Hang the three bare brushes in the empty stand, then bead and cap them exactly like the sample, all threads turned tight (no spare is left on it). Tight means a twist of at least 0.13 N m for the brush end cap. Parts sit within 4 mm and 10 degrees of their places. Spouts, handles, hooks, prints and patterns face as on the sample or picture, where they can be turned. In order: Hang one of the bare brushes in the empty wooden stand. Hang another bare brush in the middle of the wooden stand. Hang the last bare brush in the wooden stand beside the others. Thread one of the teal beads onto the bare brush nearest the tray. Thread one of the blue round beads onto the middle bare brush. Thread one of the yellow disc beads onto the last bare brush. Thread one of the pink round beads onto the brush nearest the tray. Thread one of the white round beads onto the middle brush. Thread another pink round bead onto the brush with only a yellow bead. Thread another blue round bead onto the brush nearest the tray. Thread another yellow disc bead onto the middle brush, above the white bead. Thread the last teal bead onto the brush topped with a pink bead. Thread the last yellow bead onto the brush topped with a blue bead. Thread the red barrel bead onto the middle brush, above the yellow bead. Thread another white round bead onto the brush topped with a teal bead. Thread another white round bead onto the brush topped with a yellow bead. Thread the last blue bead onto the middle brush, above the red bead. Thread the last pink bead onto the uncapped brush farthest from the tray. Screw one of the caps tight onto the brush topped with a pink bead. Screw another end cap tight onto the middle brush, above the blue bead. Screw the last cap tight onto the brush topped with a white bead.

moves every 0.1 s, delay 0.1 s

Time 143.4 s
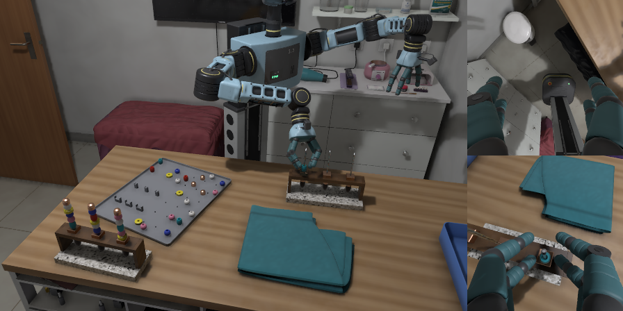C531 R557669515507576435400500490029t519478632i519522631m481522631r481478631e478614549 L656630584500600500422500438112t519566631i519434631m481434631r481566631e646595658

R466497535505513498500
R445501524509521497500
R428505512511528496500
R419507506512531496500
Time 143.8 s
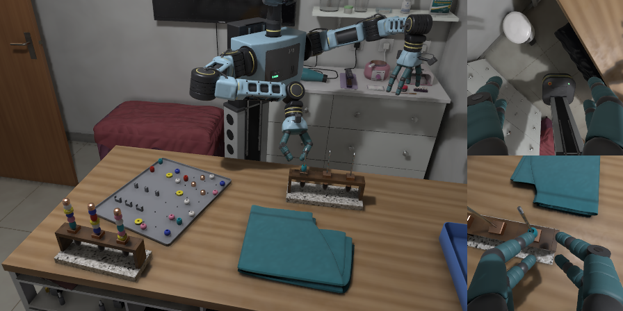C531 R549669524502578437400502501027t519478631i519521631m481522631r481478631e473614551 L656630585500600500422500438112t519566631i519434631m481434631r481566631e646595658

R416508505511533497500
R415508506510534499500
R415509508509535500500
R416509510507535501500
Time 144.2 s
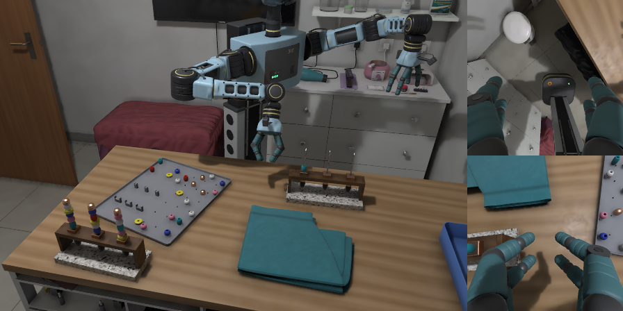C531 R521672526484586451408505538027t519479631i519521631m481522631r481478631e452619563 L656630584500600500422500438112t519566631i519434631m481434631r481566631e646595658

R416509513505535503500
R416509517504535504500e465513545
R417509521502535506500e469514545
R418509524501535506500
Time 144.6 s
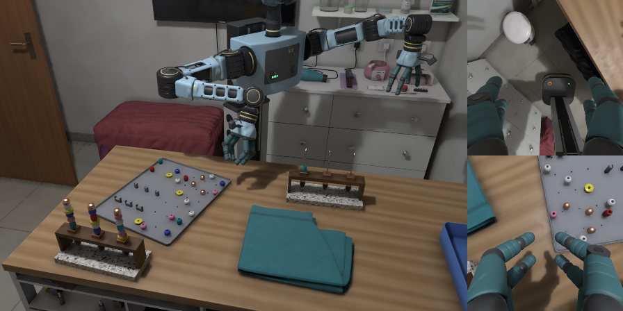C531 R498674529469588463424501565027t519479631i519521631m481522631r481478631e442621574 L656630585500600500422500438112t519566631i519434631m481434631r481566631e646595658

R420509527499535508500
R420509530498535509500e479494546
R420510532496534511500e483480542
R422510532495533512500e488467537
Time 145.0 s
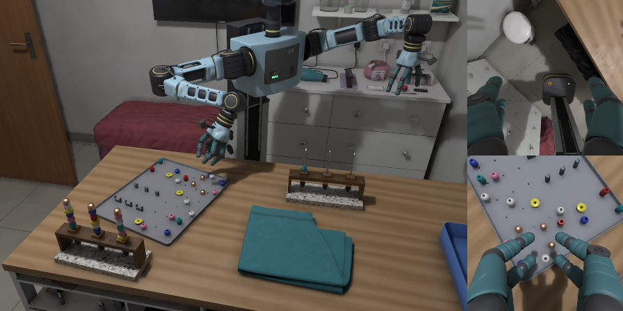C531 R469678538451585480457497590027t519479631i519521631m481522631r481478631e432623593 L656630584500600500422500438112t519566631i519434631m481434631r481566631e646595658

R430515529494530512500
R441520524494525511500
R459523516496517508500
R475522510497510505500
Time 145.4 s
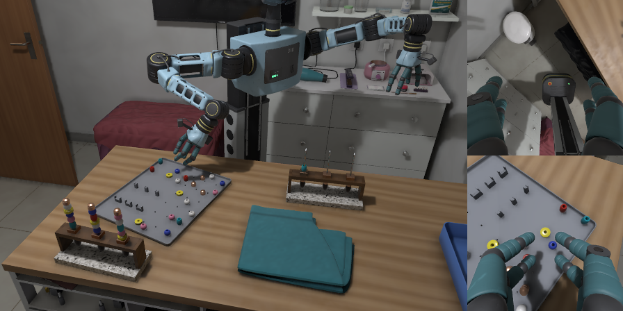C531 R448683546437577493487499599027t519479631i519521631m481522631r481478631e430615600 L656630585500600500422500438112t519566631i519434631m481434631r481566631e646595658

R488516506499505502500
hold
R499503502
hold
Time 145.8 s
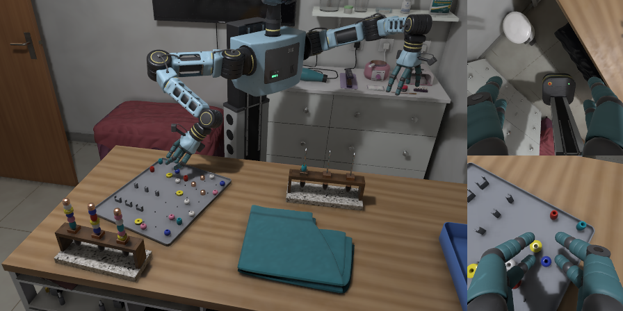C531 R443688548435575496493500600027t519479631i519521631m481522631r481478631e430615599 L656630584500600500422500438112t519566631i519434631m481434631r481566631e646595658

hold
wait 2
R501505502
R502512502
R502517502
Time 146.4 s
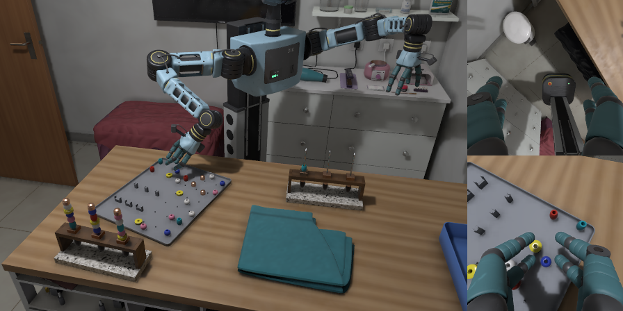C531 R444689548435576496493500600027t519479631i519521631m481522631r481478631e430615599 L656630584500600500422500438112t519566631i519434631m481434631r481566631e646595658

R502518502
R501513502
hold
hold
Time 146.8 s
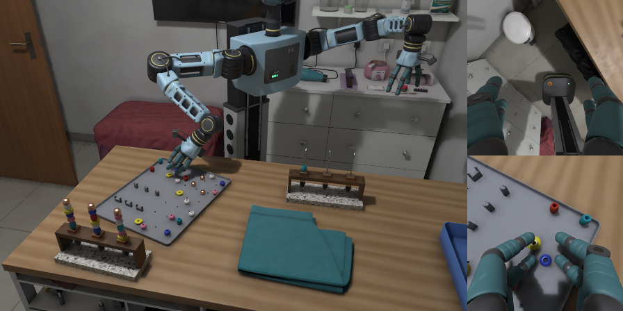C531 R444694548434575496493500600027t519479631i519521631m481522631r481478631e431615596 L656630584500600500422500438112t519566631i519434631m481434631r481566631e646595658

hold
hold
Rt500506500i500494500m500495500r500505500
hold
Rt500506500i500494500m500495500
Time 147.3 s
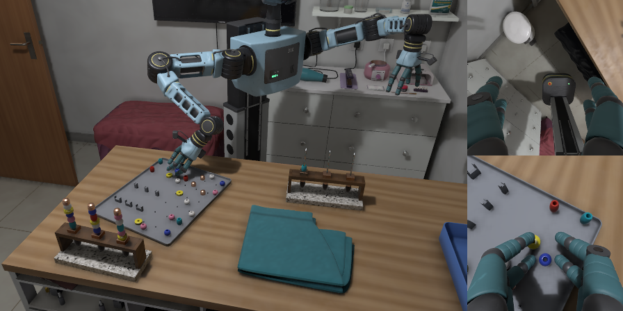C531 R444695548435576496493500600021t519482632i519519631m481520631r481480631e431615596 L656630584500600500422500438112t519566631i519434631m481434631r481566631e646595658

Rt500506500i500494500m500495500r500505500
Rt500506500i500494500m500495500r500505500
R500498501t500506500i500494500m500498500r500502500
R500492501t500506500i500494500m500500499r500499500
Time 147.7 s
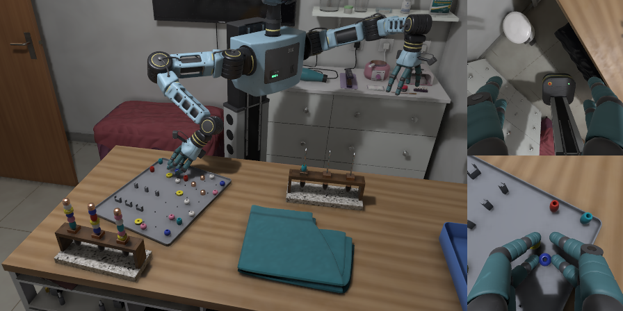C531 R444695548435576496493500600007t519489632i519512631m481516632r481484631e431615596 L656630584500600500422500438112t519566631i519434631m481434631r481566631e646595658

R502485501500499500500t500506500i500494500
R512476498501495498500t500502499i500498499m500496499r500504499e497501509
R525470494503490496500t500504497i500494496m500491497r500510497
R544468488506482492500t500503497m500492498r500509497
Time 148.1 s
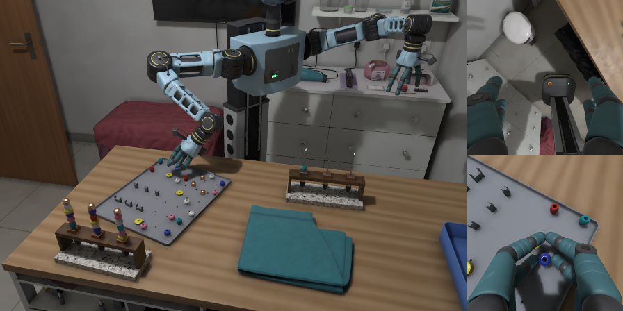C531 R445691548435576495492500600000t519494632i519508632m481516631r481483631e431615597 L656630584500600500422500438112t519566631i519434631m481434631r481566631e646595658

R560468484508476490500t500502499i500496498m500494499r500506498
R572469480508471488500i500497499
R577469479508468488500
R580469478506467489500m500494498e518510456
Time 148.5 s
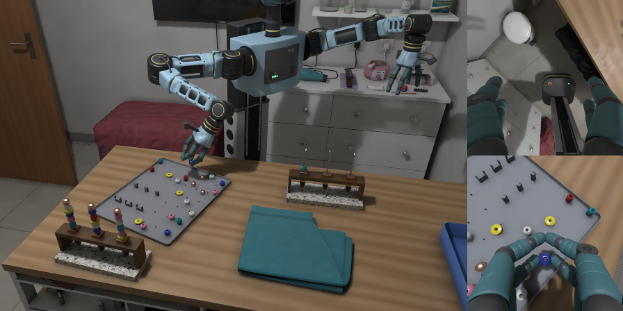C531 R461682543444582488470494595000t519494630i519507630m481515631r481485631e432617593 L656630585500600500422500438112t519566631i519434631m481434631r481566631e646595658

R581469478505467490500
R581469478503466490500
R581469478502466491500
R582470478500466492500
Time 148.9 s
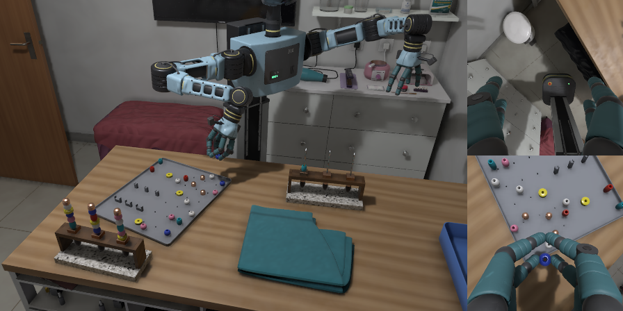C531 R486672535460589476439494579000t519494631i519507630m481515631r481485631e438619580 L656630584500600500422500438112t519566631i519434631m481434631r481566631e646595658

R582469478498466493500
R583470478497466494500
R583469478495466494500
R583470478494466495500e547492465
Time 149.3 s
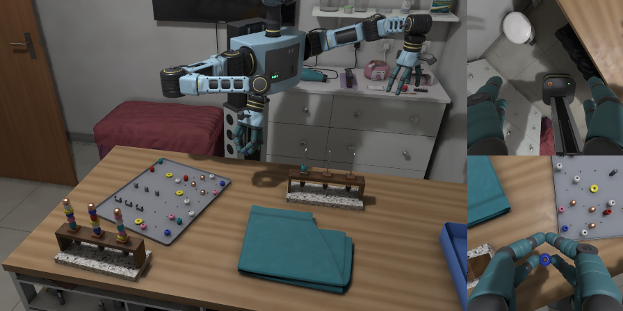C531 R512663528478591465415499552000t519494631i519507630m481515631r481485631e450619565 L656630584500600500422500438112t519566631i519434631m481434631r481566631e646595658

R582470478492466496500
R582469478490466498500
R582469478488466499500
R582470478487466499500
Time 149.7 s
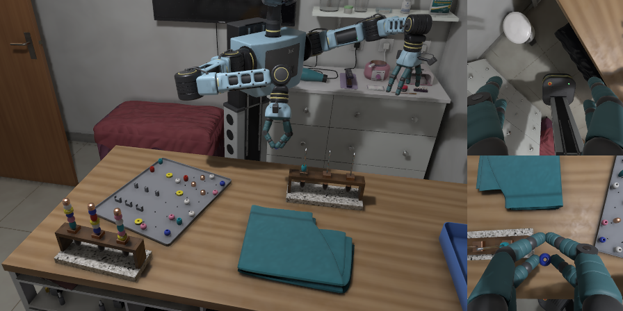C531 R537654520496589454402505518000t519494631i519507630m481515631r481485631e464616555 L656630584500600500422500438112t519566631i519434631m481434631r481566631e646595658

R581473479486467500500
R574481481485470501500
R565491483486473501500
R550499487488479501500
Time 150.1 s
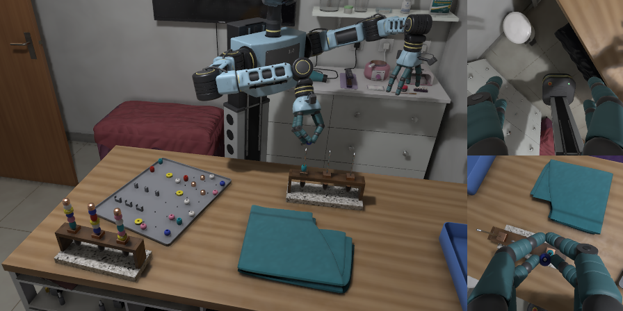C531 R562646513513582445402504483000t519494631i519507630m481515631r481485631e480614549 L656630584500600500422500438112t519566631i519434631m481434631r481566631e646595658

R535503491491485500500
R520503495494491500500
R510503498
hold
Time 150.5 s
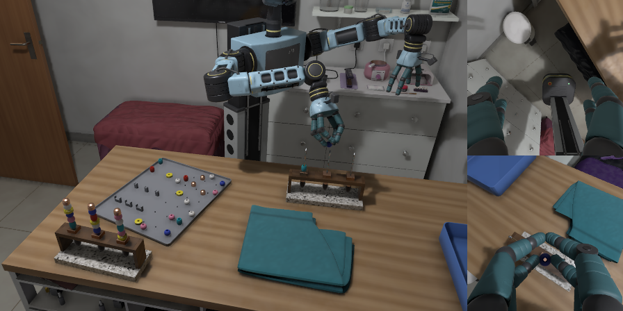C531 R576646509523576440406500465000t519494631i519507630m481515631r481485631e487615547 L656630585500600500422500438112t519566631i519434631m481434631r481566631e646595658

hold
hold
hold
R499503502
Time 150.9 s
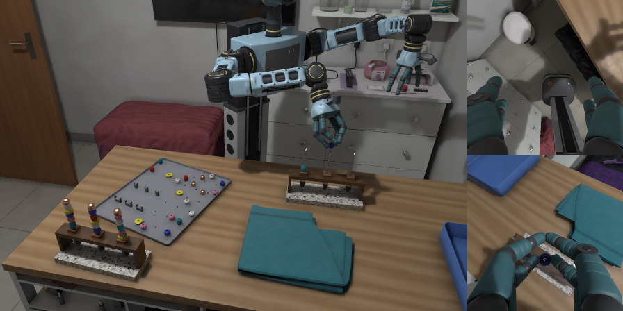C531 R577646509524576439407500463000t519494631i519507630m481515631r481485631e488615547 L656630585500600500422500438112t519566631i519434631m481434631r481566631e646595658

R498508502
R498514502
R499519502
R499528501
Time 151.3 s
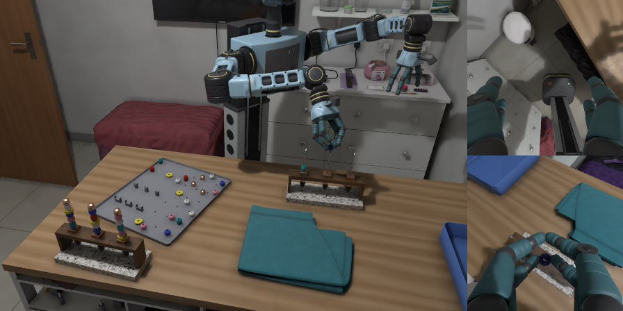C531 R577650509524576439407500463000t519494631i519507630m481515631r481485631e487616547 L656630585500600500422500438112t519566631i519434631m481434631r481566631e646595658

R499536501
R499542501e498513500
R499544502e500512500
R499538502
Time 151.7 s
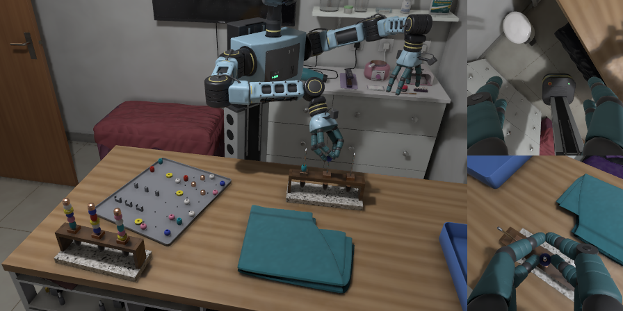C531 R577662509524576439407500463000t519494631i519507630m481515631r481485631e487620547 L656630585500600500422500438112t519566631i519434631m481434631r481566631e646595658

R500530502
R500519502
R500509501
hold
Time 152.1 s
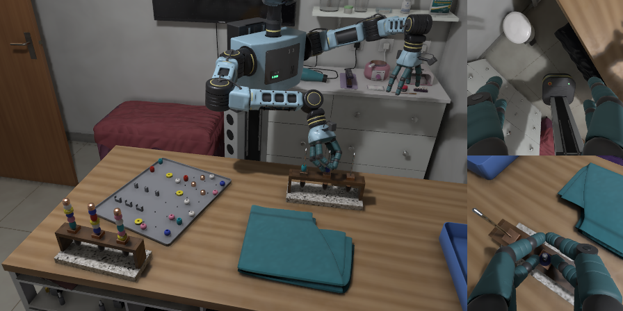C531 R577670509524575439407500463000t519494631i519507630m481515631r481485631e487622547 L656630585500600500422500438112t519566631i519434631m481434631r481566631e646595658

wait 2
Rt500501499
Rt500497500i500501500m500498499r500503499
Rt500489500i500510500m500504499r500497499
Rt500485501i500515501m500507500r500493500
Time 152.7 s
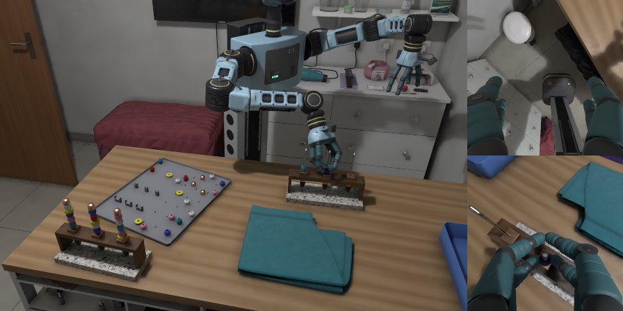C531 R577670509524576439407500463000t519492630i519508630m481516631r481484631e487622547 L656630585500600500422500438112t519566631i519434631m481434631r481566631e646595658

Rt500487501i500514501m500508500r500492500
R499499502m500505500r500495500
R497498508t500497500i500504500
R493497516
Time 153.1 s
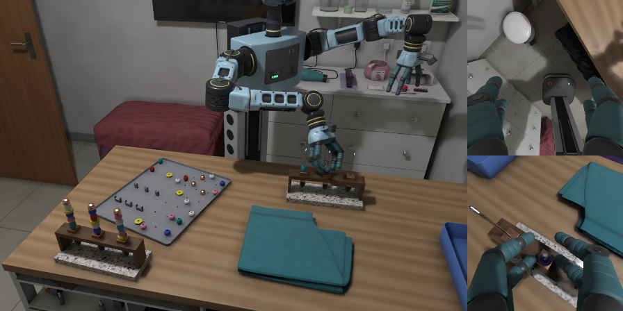C531 R577670509524576439407500463027t519478631i519522631m481522631r481478631e487622547 L656630585500600500422500438112t519566631i519434631m481434631r481566631e646595658

R488494530
R482493544501503500500
R477493557504510502500
R470496562507518503500
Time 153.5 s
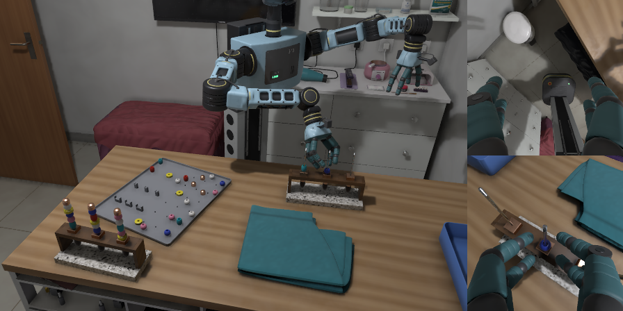C531 R574669516524576439407500463030t519477631i519523631m481523631r481477631e484622548 L656630584500600500422500438112t519566631i519434631m481434631r481566631e646595658

R459499552508525505500
R446503536508529506500
R432506515507531507500
R422507500505532507500
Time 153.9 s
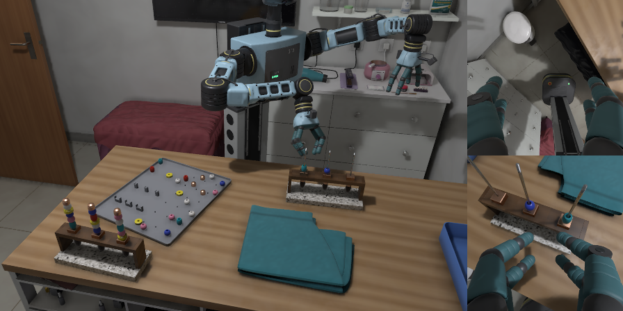C531 R562668533509580441401499484030t519477631i519523631m481523631r481477631e483622548 L656630585500600500422500438112t519566631i519434631m481434631r481566631e646595658

R417508490503532508500
R414509486501532508500
R414509485499532509500
R413509484497532510500
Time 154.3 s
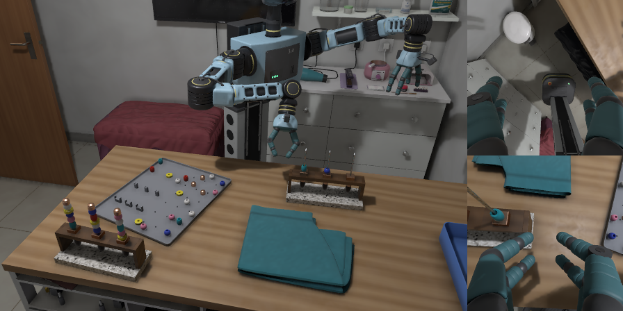C531 R537671531484583446402492517030t519477631i519523631m481523631r481477631e470623552 L656630585500600500422500438112t519566631i519434631m481434631r481566631e646595658

R413509484495531510500
R413510484493530511500
R413509485490530511500
R413510485488529511500
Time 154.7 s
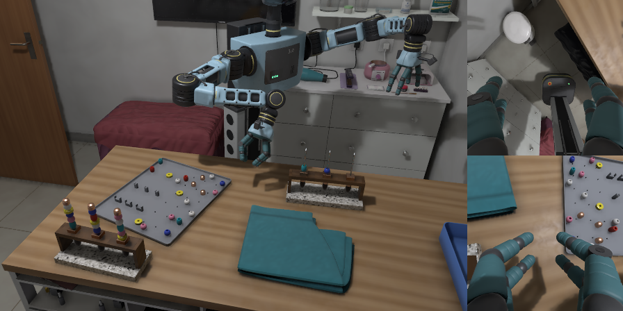C531 R510674526460578452414485548030t519477631i519523631m481523631r481477631e457622560 L656630585500600500422500438112t519566631i519434631m481434631r481566631e646595658

R413509485485529512500
R413510484483529512500
R413510484481529513500
R415511484480528513500
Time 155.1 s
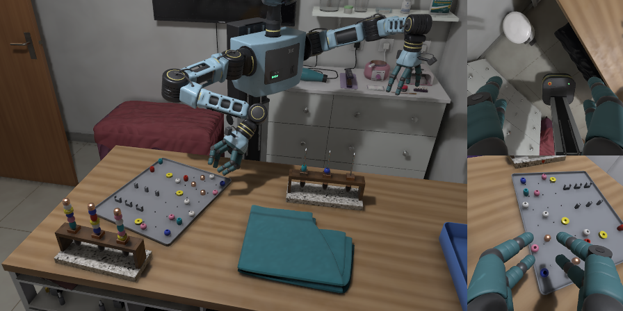C531 R480678520435564460438486577030t519477631i519523631m481523631r481477631e446621569 L656630585500600500422500438112t519566631i519434631m481434631r481566631e646595658

R424516486480526512500
R436522489482522511500
R456524493487515508500
R474523497492509505500
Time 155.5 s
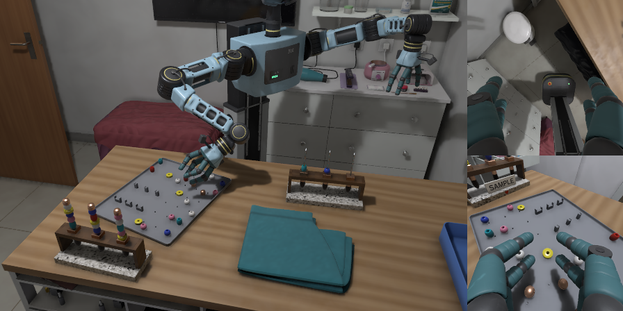C531 R456683515418548469463496593030t519477631i519523631m481523631r481477631e445622570 L656630584500600500422500438112t519566631i519434631m481434631r481566631e646595658

R488516499
R495509501
hold
hold
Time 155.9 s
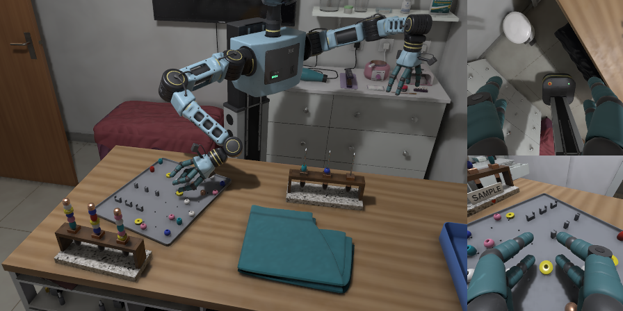C531 R452688515415544471468500595030t519477631i519523631m481523631r481477631e446623569 L656630584500600500422500438112t519566631i519434631m481434631r481566631e646595658

hold
hold
R500505502
R500512502
R500517502
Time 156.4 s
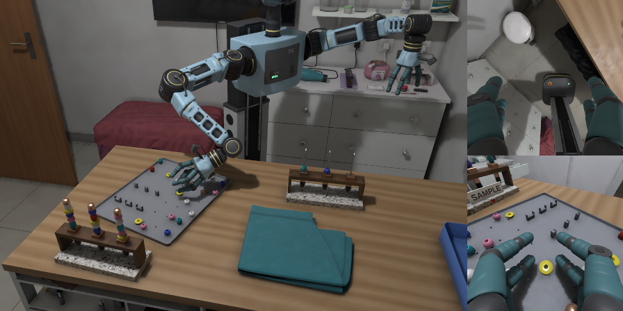C531 R452689515415544471468500595030t519477631i519523631m481523631r481477631e447623569 L656630584500600500422500438112t519566631i519434631m481434631r481566631e646595658

R500518502
R501514502
hold
hold
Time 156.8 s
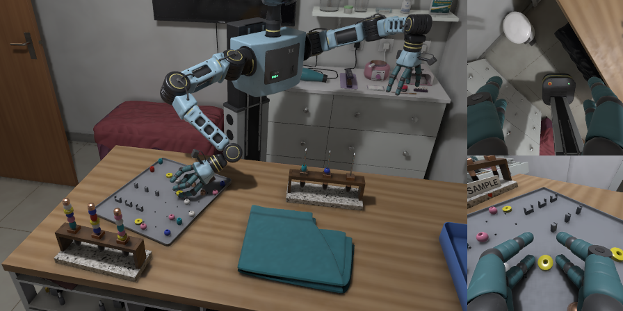C531 R452694515415544471468500595030t519477631i519523631m481523631r481477631e448625567 L656630584500600500422500438112t519566631i519434631m481434631r481566631e646595658

hold
R500499501500499500500t500506500i500494500m500495500r500505500
hold
Rt500506500i500494500
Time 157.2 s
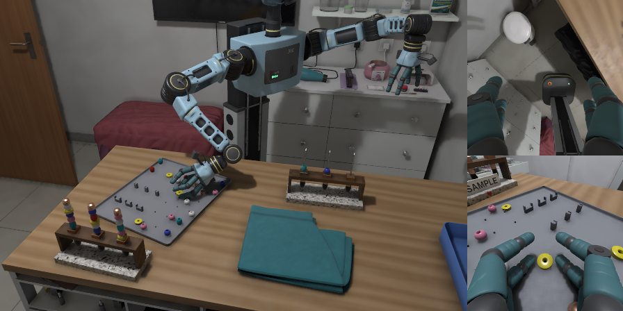C531 R452695515415544471468500595025t519480631i519521631m481522631r481478631e449625567 L656630585500600500422500438112t519566631i519434631m481434631r481566631e646595658

Rt500506500i500494500m500495500r500505500
Rt500506500i500494500m500495500r500505500
Rt500506500i500494500m500499500r500503500
Rt500506500i500494500r500500499
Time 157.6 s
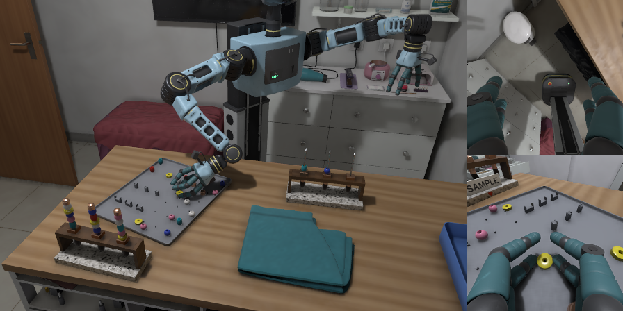C531 R452695515415544470467500594008t519488631i519513631m481518632r481481632e448625567 L656630585500600500422500438112t519566631i519434631m481434631r481566631e646595658

R500500501t500506500i500494500
Rt500506500i500494500
Rt500501499i500498499m500498499r500502499
Rt500503498i500495497m500493498r500507498
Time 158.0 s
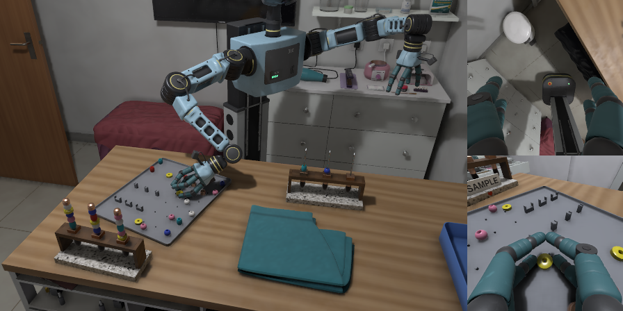C531 R452695515415544471467500594000t519494632i519508632m481518631r481480631e448625567 L656630585500600500422500438112t519566631i519434631m481434631r481566631e646595658

R500498501t500506496i500489494m500487495r500513496
R501492501t500510495i500485492m500482493r500517494
R503483501t500503498i500495497m500492497r500507498
R514474501501497498500t500501500i500498499m500495499r500504499
